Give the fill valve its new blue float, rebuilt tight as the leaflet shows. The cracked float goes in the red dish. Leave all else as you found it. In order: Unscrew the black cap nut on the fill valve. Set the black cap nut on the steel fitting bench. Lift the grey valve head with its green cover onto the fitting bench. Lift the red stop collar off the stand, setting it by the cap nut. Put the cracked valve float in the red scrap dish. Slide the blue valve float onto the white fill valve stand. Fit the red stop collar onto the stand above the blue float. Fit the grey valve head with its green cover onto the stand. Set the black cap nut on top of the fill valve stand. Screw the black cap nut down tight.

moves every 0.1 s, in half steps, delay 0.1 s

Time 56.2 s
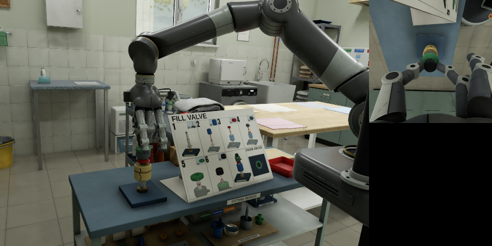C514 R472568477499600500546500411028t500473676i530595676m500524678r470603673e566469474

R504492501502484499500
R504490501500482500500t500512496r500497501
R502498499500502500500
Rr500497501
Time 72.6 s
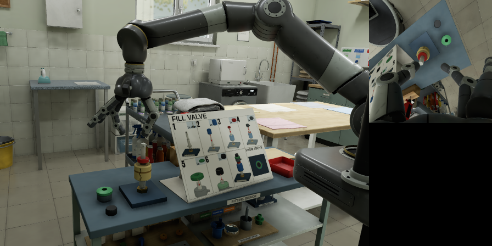C514 R467560476499600501400499509051t500461676i530624657m500536678r470624657e565470473

R530524509499488498500
R512526505
hold
R502502499499500498500
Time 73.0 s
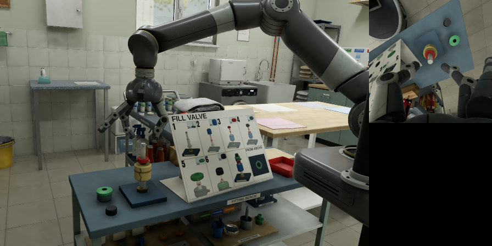C514 R471564478500600500400500503051t500461676i530624657m500536678r470624657e567469475

hold
hold
R500512500
R502530499
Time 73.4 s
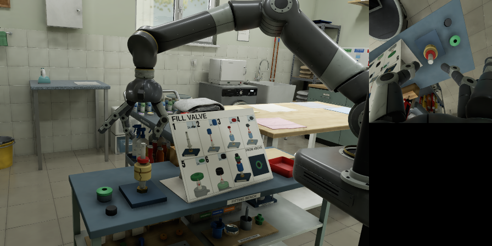C514 R472565477500600500400500503051t500461676i530624657m500536678r470624657e567469475

R503552501
R501568502
R500566500
R500552500m500499500
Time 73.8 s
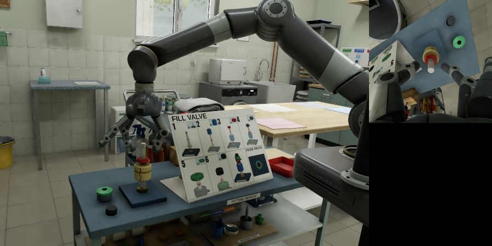C514 R472578478501600500400501503051t500461676i530624657m500536678r470624657e564474477

R500534500t500505500m500495500
R502522499
R500512500m500495500
Rt500505500m500495500
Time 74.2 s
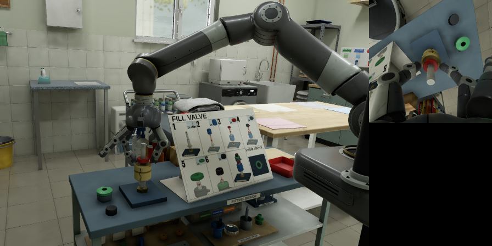C514 R472584478501600500400501503043t500465676i530624657m500532678r470624657e562476478

Rt500505500m500495500
Rm500495500
Rt500504500m500495500
R502500499t500501500m500499500
Rt500504499i500498502m500493498r500498502
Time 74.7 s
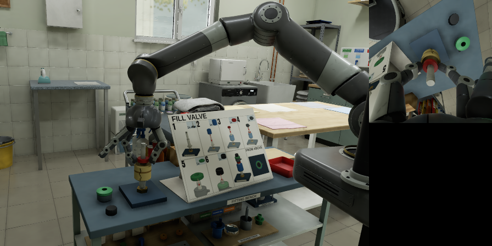C514 R472584478500600500400500503035t500469676i530624657m500528679r470624657e562476478

Rt500507498i500493506m500488496r500493506
Rt500509498m500484495
Ri500492506r500492506
Rt500509497i500492506m500484495r500492506
R500490500i500492506r500492506
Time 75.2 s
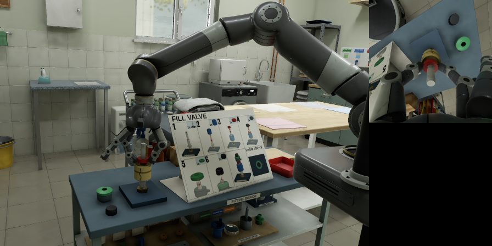C514 R472584478500600500400500503033t500471676i530618663m500527678r470618663e562476478

R500476500i500492505r500492505
R502460499t500508498i500492505r500492505
R500450500i500492505r500492505e514484498
R500446500i500492505r500492505
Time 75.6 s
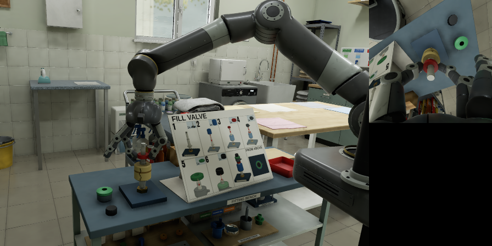C514 R472579478500600500400500503032t500471675i530608669m500527678r470608669e564474477

R501444502i500492505r500492505
R499444496
R494450489
R484468476500498500500
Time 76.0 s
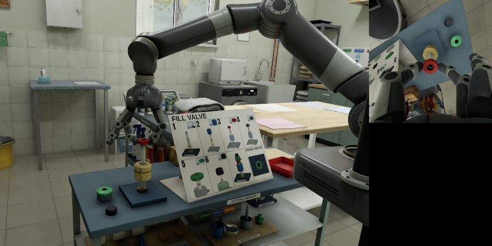C514 R472566477500600500400500503032t500471676i530599675m500527678r470599675e566469475

R470492457i500500499r500500499
R461520441500498500500
R456542432500498500500
R456556432500498500500i500497501r500497501
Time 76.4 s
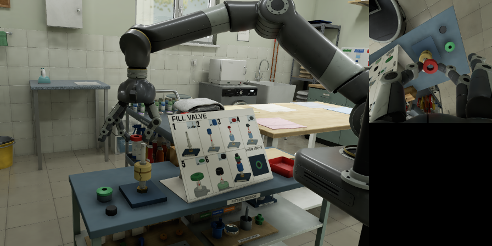C514 R464566467500600500400500502032t500471676i530598675m500527678r470598675e559474469

R457564438500498500500
R462574445
R469584453501498502500
R478588465e467552496
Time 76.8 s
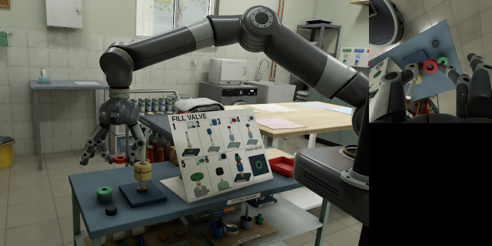C514 R455581453501600500400501501032t500471676i530595676m500527678r470595676e548485464

R485588478
R491576490499498503500
R496554495
R502530499
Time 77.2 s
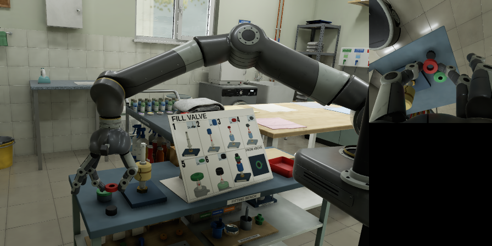C514 R452599449501600500400501499032t500471676i530595676m500527678r470595676e542495464

R503512501
hold
R500498500
hold
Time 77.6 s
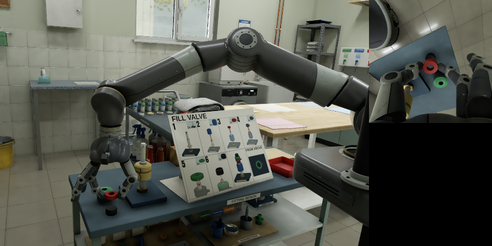C514 R452602449500600500400500499032t500471676i530595676m500527678r470595676e542495464

hold
R502514499
R502530499
R500534500
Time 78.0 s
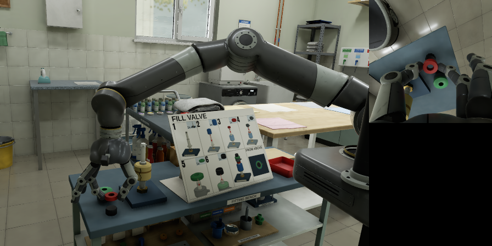C514 R453604449500600500400500499032t500471676i530595676m500527678r470595676e542496464

R500528500
R502522499
R502516499501500502500
R500508500
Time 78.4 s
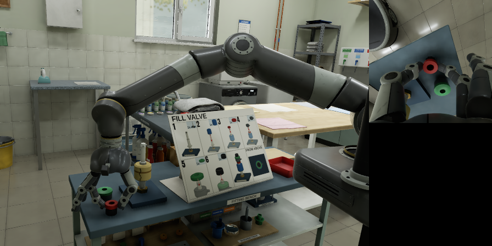C514 R452610449500600500400500499032t500471676i530595676m500527678r470595676e541499464

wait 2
Rt500507498m500489497
Rt500502499m500496499
Rt500499500m500501500
R500500500499498498500t500498500m500502500
Rt500497500m500503500
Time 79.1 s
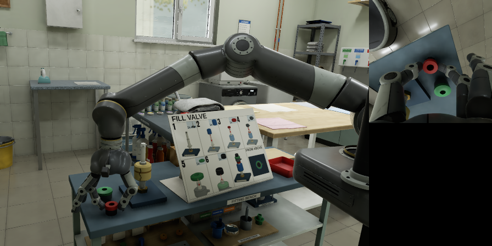C514 R452611449500600500400500499035t500469676i530595676m500528678r470595676e541499464

R500500500500500500500t500496500m500504500
R502500499t500494500i500514493m500506500r500514493
Ri500520489r500520489
Rt500499500i500522486m500501500r500522486
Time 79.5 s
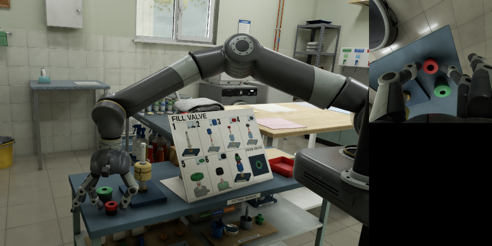C514 R452611449500600500400500499046t500464676i530606671m500534678r470606671e541500464

R500490500t500492500i500516489m500508500r500516489
R500474500t500488500i500511491m500512500r500511491
R500450500i500507494r500507494
R503426501
